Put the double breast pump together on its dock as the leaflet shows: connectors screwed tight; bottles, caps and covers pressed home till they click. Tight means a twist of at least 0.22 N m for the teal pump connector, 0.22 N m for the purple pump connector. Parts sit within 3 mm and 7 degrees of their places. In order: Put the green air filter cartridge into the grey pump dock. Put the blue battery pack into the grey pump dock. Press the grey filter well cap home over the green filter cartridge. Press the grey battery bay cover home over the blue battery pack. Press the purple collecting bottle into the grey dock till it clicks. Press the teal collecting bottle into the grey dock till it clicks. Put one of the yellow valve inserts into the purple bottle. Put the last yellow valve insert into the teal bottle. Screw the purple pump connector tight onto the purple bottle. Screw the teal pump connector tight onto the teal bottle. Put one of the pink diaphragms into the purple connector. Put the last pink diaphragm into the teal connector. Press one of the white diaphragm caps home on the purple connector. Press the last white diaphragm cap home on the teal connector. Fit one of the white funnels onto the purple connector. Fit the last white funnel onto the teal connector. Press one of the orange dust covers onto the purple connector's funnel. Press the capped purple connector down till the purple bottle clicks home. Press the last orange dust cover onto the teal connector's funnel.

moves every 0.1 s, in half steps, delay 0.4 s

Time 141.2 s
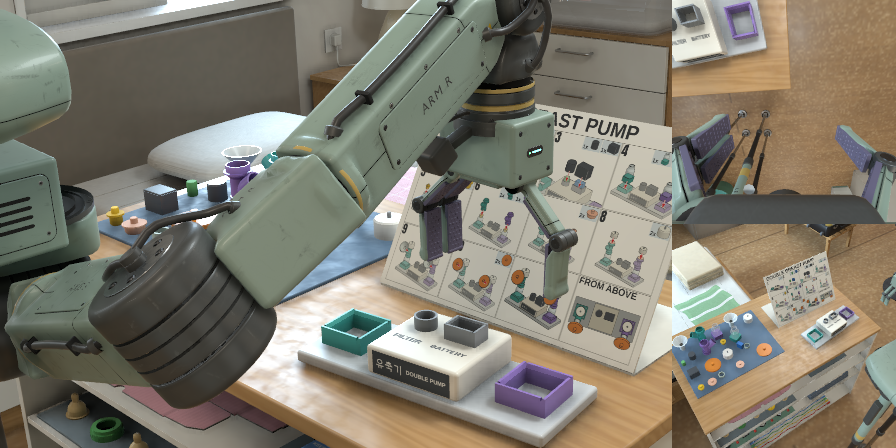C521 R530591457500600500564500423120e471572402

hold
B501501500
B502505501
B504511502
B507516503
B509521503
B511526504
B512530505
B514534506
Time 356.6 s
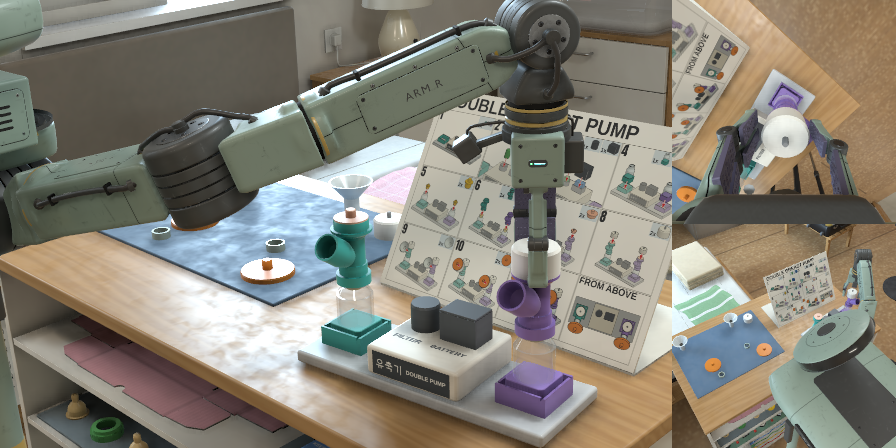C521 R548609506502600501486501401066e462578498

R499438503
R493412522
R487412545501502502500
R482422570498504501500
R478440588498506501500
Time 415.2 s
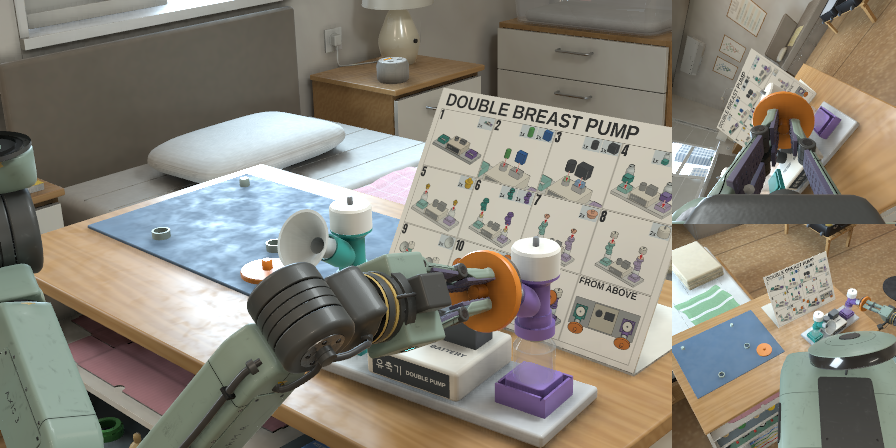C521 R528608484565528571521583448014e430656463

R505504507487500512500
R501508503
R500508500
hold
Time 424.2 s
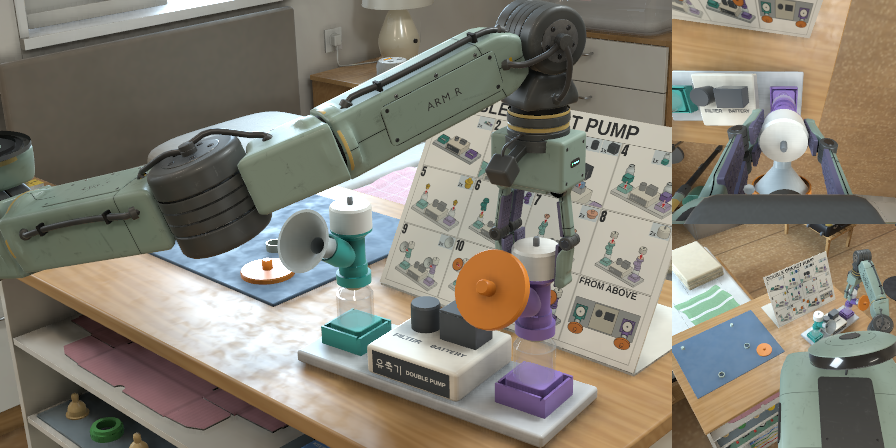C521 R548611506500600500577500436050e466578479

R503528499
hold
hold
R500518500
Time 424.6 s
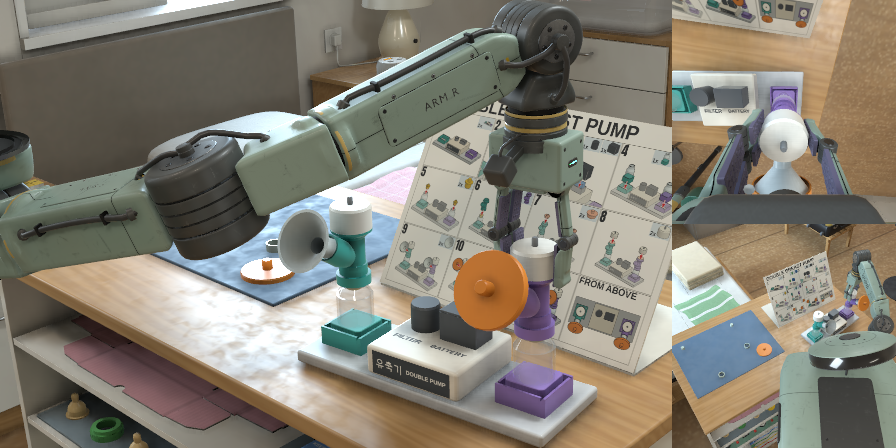C521 R548611506501600500577499436050e466578479

R500510500
R500502500500500500500
R500496500
hold
hold
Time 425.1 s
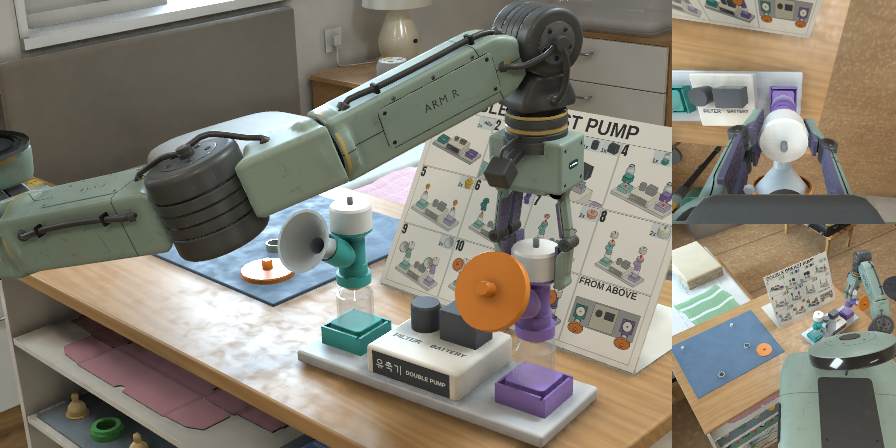C521 R548611506501600500577499437050e466579479

hold
R500498500
R500502500500500500518
hold
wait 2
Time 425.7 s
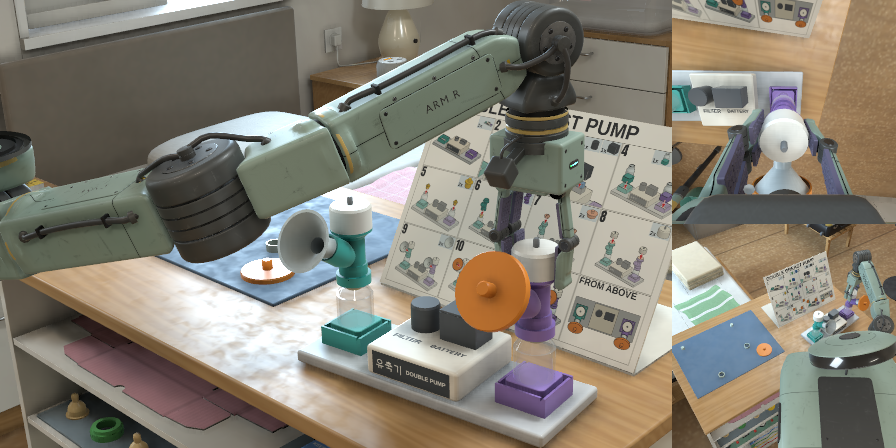C521 R548611506501600500577499437050e466579479

hold
hold
hold
hold
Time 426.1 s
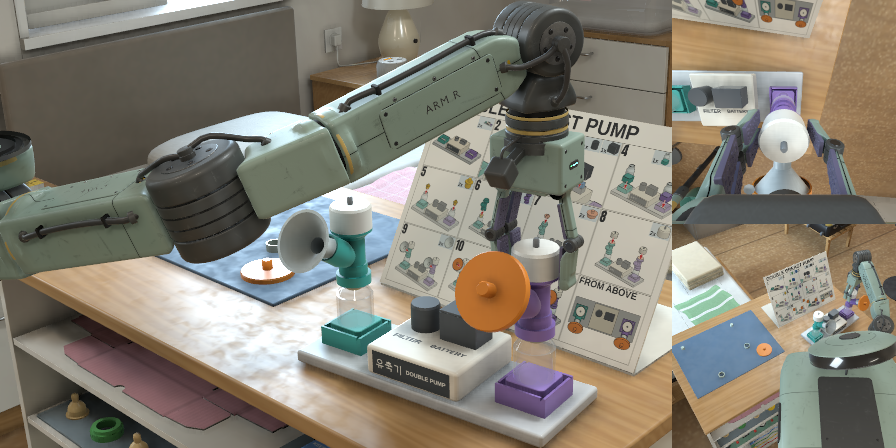C521 R548611506501600500577499437064e466579479

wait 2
R500472500
R499442502e503464521
R497412505e501448534
R490400511500500500497e502446539
R474408534e494454529
R457428559500500500495e487462512
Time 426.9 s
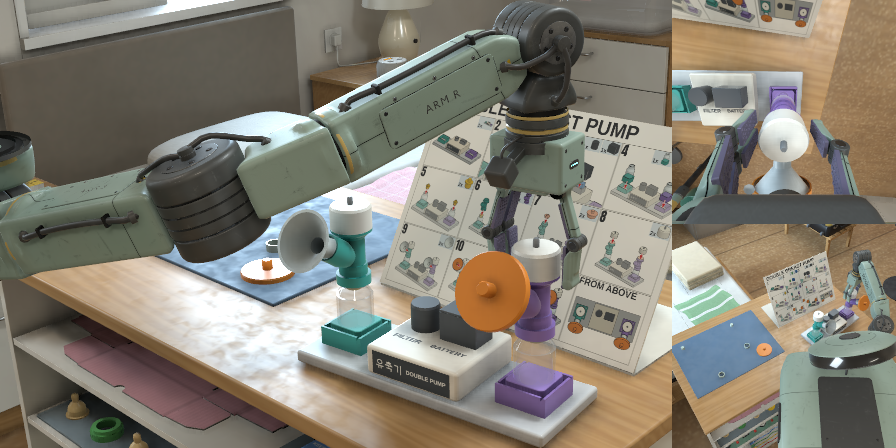C521 R548610506501600500577499437068e466578479

R442458574e484478492
R435478584e483486485
R431494586e488494485
R431500586501500503495e493496492
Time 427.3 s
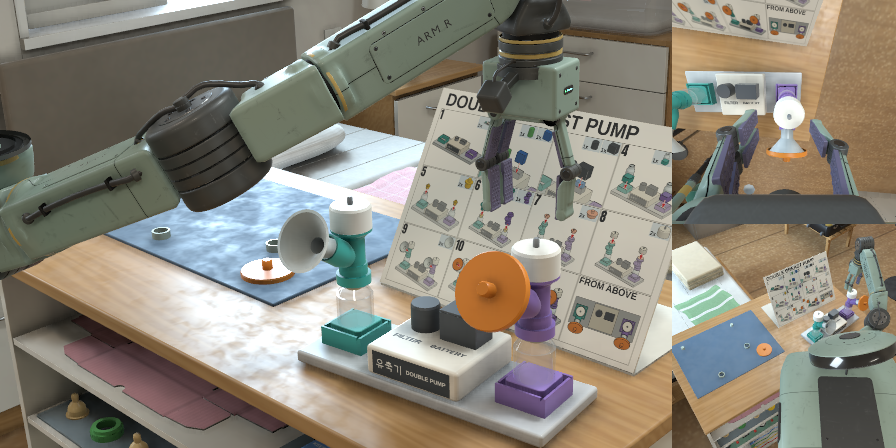C521 R545590509501600500577499437065e466567486

R430502588e498496499
R432502589501500503496e501496507
R431500591e503492513
R432502589502500501497e505490516
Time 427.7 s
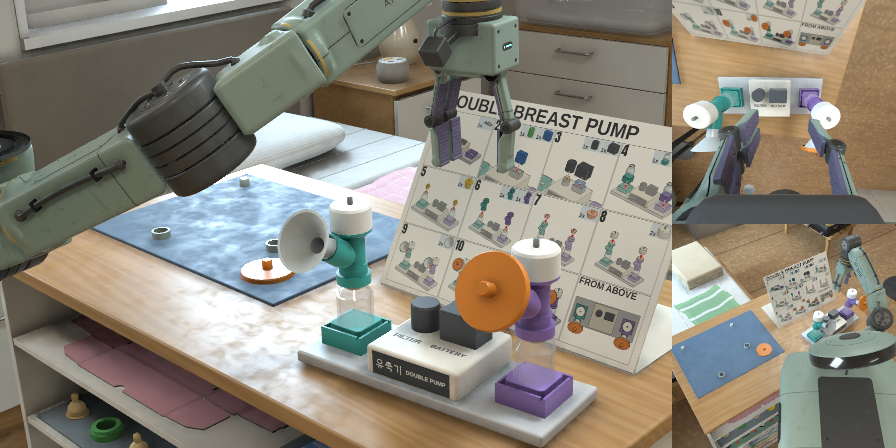C521 R532584526502600499577498437063e463564484

R431502591e507488522
R430502590e509488527
R430506590e510488532
R432514589501500503495e511490535
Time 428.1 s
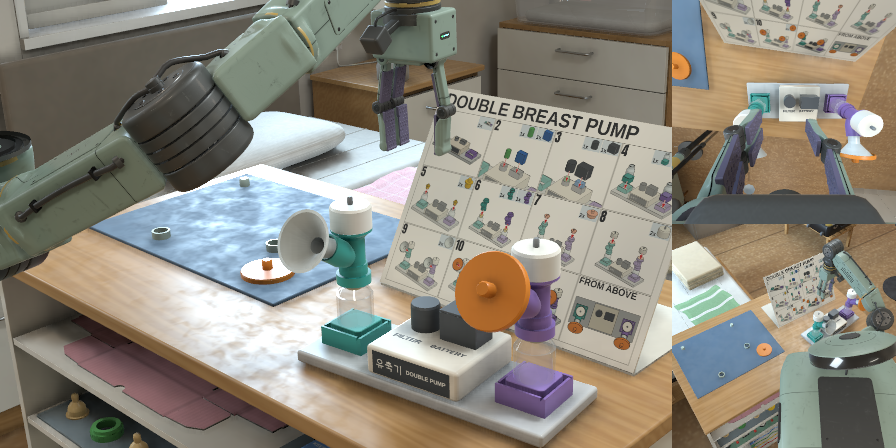C521 R518584544501600499577499437056e462562485

R434528585e514496534
R439544581502500501496e515502532
R443560572e518510527
R448572568e520516526
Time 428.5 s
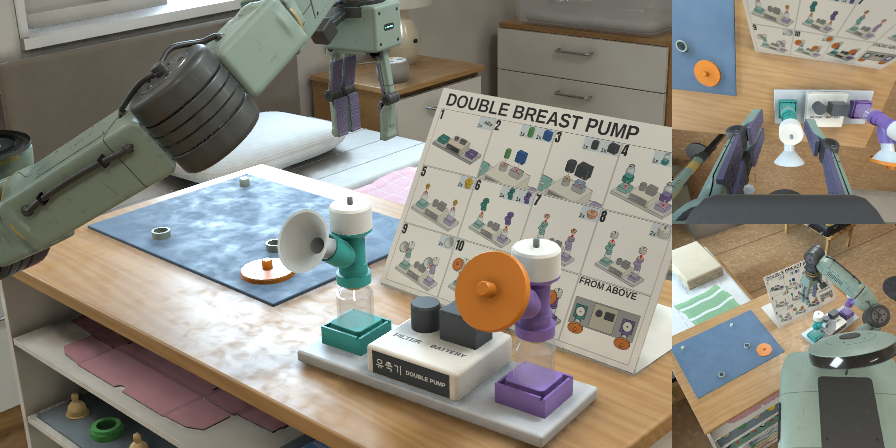C521 R503585563501600499577499437053e464559490

R452578563501500503497e526524529
R452582563501500503495e539550538
R453582561502500501500e538552540
R454582560502500501497
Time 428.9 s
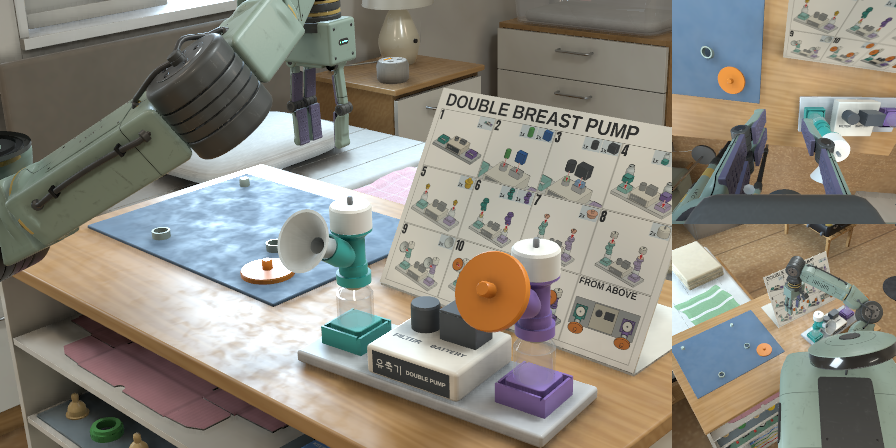C521 R490593580501600499577499437045e467559497

R452580559
R454578560
R458576555e517524549
R463574546e514522543
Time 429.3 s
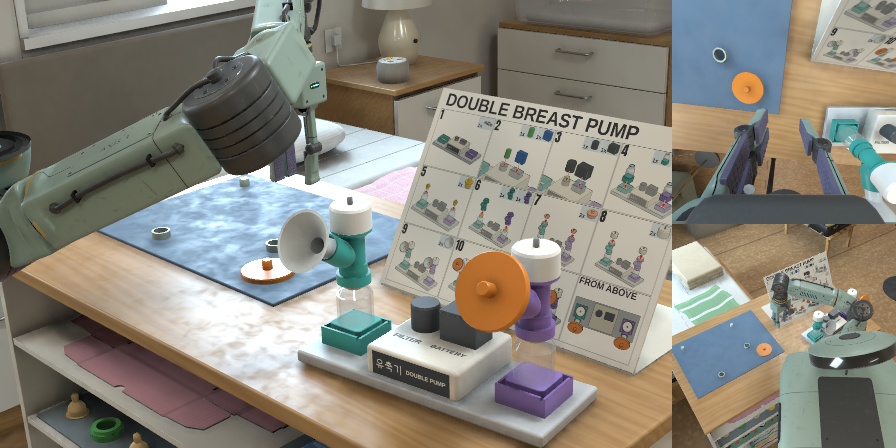C521 R480610594500600499577499436040e474567505

R476564530e510522532
R486550518502500501497e508520515
R494530508
hold
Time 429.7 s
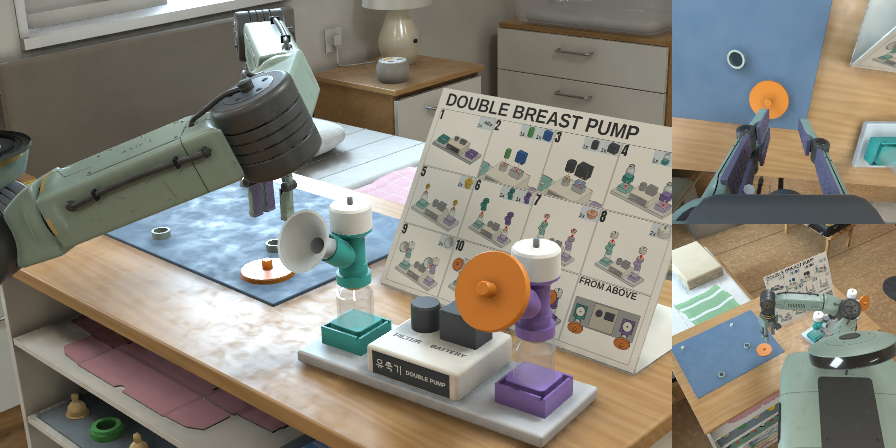C521 R470627606500600499577499436037e478572517

hold
hold
hold
hold
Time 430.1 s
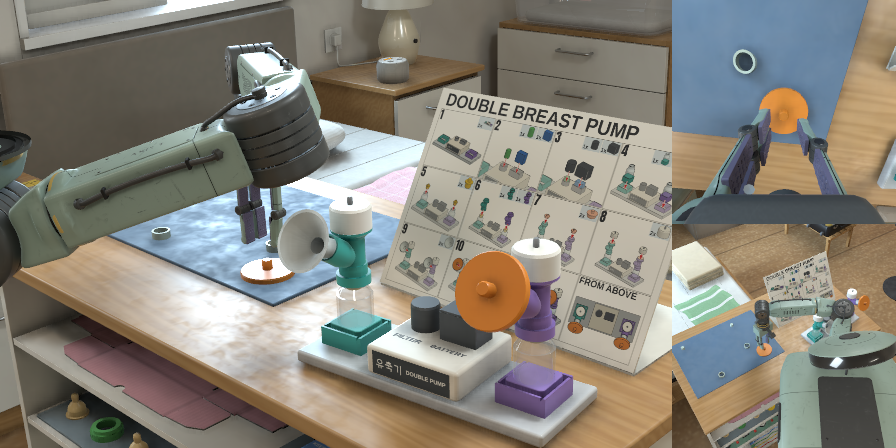C521 R466638611500600500577500436034e480576521

hold
R500522500
R500542500501498498500
R500550500
R500542500500500500500
R498526499
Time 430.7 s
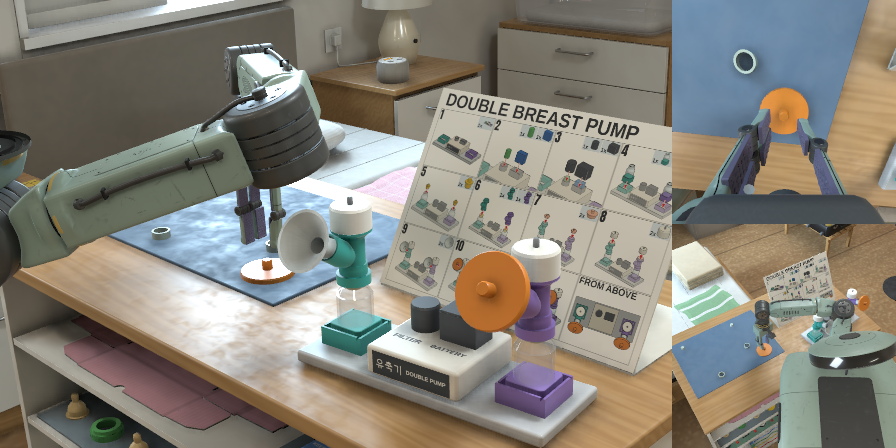C521 R466638611500600500577500436034e480576521

R500508500
hold
R500500500500500500472
R500500500
